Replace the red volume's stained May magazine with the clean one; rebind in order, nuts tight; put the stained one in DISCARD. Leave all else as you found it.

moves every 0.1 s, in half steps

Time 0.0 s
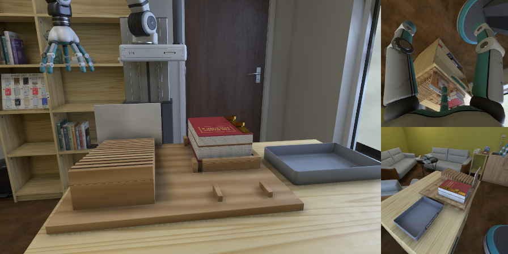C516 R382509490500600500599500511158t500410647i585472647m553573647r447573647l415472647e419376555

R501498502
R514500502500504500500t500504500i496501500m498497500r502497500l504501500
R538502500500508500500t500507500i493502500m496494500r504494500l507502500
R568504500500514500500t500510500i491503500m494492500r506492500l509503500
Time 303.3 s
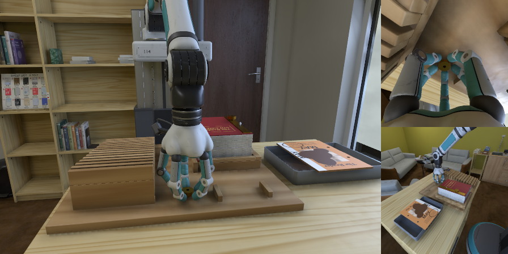C516 R497569370500600500599500486032t500476646i523493646m514519647r486519647l477493646e482445451

Rt500504500i496501500m497495500r503496500l504501500
Rt500504500i496501500m497495500r503496500l504501500
Rt500504500i496502500m497495499r503496500l504501500
Rt500499500i501500500m499499499r500500499l504501500
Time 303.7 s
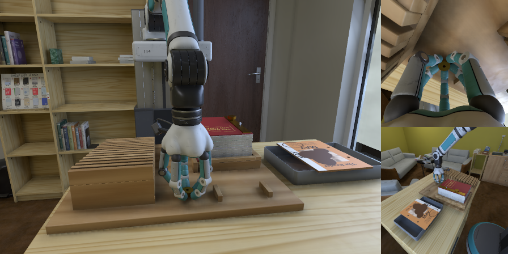C516 R497569370500600500599500486023t500480647i519493647m511515647r488516647l481494647e482445451

Rt500503498i495502497m496495497r503495497l504501498
Rt500508496i489504494m492490493r507490493l510503494
Rt500512494i483506491m489485490r511486491l515505491
Ri484506491r511486491l515505491
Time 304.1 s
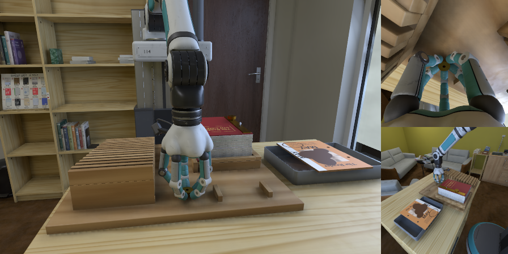C516 R497569370500600500599500486021t500481646i518494646m510514647r489515646l482494646e482445451

hold
hold
R496474502500492500500r511487491
R496448502500482500500
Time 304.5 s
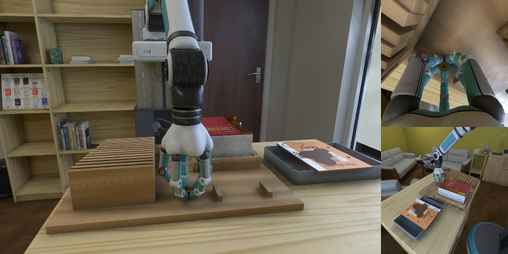C516 R497567370500600500599500488020t500481646i518494646m510513647r489514646l482495646e482443451

R498424501500472500500
R499412503500468500500
R499404503500464500500
R502408510500460500500
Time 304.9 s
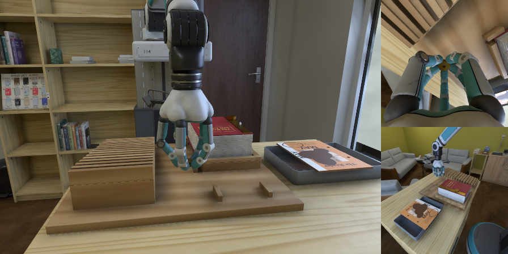C516 R497549370500600500599500512020t500481646i518494646m510513647r489514646l482495646e481430454

R519424531502448499500
R538444555502432499500
R552470575500422500500
R560488587500420500500
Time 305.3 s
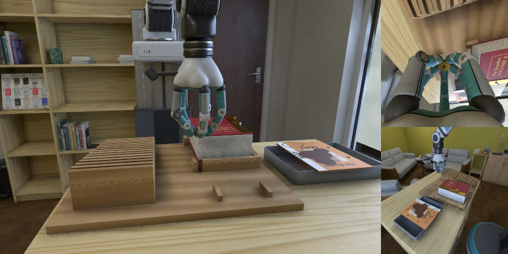C516 R505537381500600500582500557020t500481646i518494646m510513647r489514646l482495646e484414461

R563496594500420500500r511488491l515503491
R563498594500420500500
R562498593502418499500
R561498591502420499500
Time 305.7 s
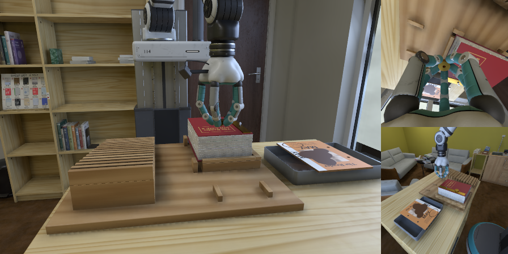C516 R517537399500600500541501591020t500481646i518494646m510513647r489514646l482494646e492404470

R555498583502428499500
R547500573500436500500
R536504560500450500500
R528504547502462499500
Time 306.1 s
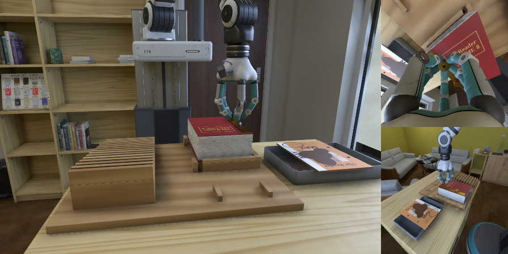C516 R530538417499600500486500599020t500481646i518494646m510513647r489514646l482494645e498399477

R524506538502468499500
R521506532502474499500
R512502521499484498500
R503498507499494498500
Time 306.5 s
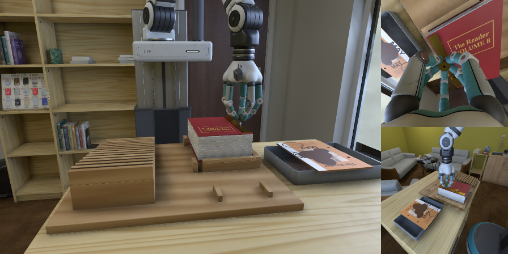C516 R535539424500600500467500594020t500481646i518494646m510513647r489514646l482494645e500398480

hold
R496498502
hold
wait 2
R496500502
